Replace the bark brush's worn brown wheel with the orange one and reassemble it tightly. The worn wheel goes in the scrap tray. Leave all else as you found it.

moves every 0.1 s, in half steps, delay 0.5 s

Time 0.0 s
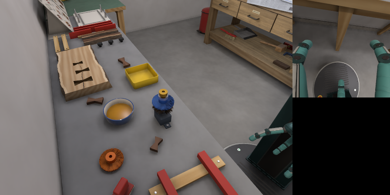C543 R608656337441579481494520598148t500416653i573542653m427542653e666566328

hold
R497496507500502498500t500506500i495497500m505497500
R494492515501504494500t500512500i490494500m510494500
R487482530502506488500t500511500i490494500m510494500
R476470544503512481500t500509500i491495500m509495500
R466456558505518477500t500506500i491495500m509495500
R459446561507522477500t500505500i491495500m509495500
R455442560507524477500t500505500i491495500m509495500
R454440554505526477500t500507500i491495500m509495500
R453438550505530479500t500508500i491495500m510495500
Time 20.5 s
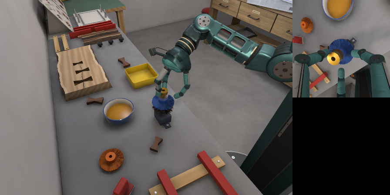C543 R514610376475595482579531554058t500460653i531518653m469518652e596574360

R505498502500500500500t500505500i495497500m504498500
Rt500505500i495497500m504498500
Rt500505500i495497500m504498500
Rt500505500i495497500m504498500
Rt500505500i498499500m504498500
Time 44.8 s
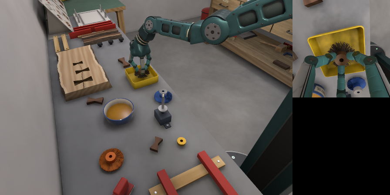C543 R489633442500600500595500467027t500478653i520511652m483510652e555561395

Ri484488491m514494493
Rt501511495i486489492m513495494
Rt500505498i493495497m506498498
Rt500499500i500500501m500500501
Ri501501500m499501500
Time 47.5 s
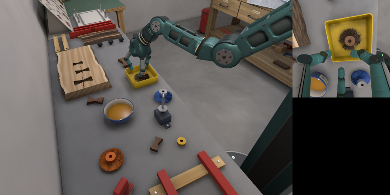C543 R486623429485598510596517477053t500465653i530517653m470517653e564577384

R477498399500480500500
R477500399498480501500
R477500399498478501500
R478500398500478500500
R478500398499480498500
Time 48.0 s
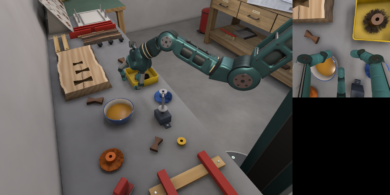C543 R480619403467593513594534497053t500465653i530517653m470517653e573588369

R478502398499480498500
R478504398498478496500
R478506401498478488500
R476508402497480479500
R476516406499482473500
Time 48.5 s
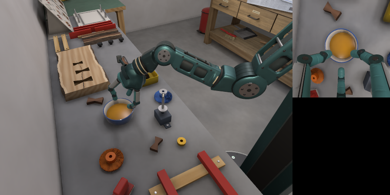C543 R473619372465594506593533517053t500465653i530517653m470517653e572589359

R479528411500482470500
R480534422501484472500
R483534432502486474500
R488528449501490481500
R493520470500494488500
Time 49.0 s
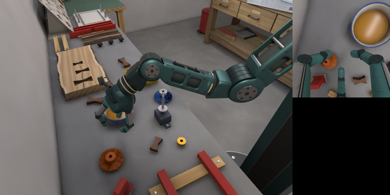C543 R467622345478598500592521534053t500465653i530517653m470517653e561583351

R498512488
R500502496499498498500
hold
hold
R500512500t500501500i499500500m501500500
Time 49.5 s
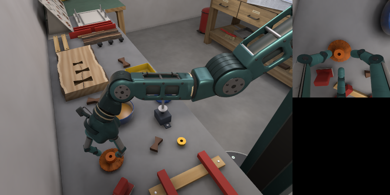C543 R464630330498600500590502544053t500465653i530517653m470517653e548571345

R500522500t500503500i498499500m502499500
R500530500t500504499i494497498m506497498
R500532500t500502500i498499500m502499500
R500528500t500505499i494496498m507496498
R500518500t500500501i501501501m499501501
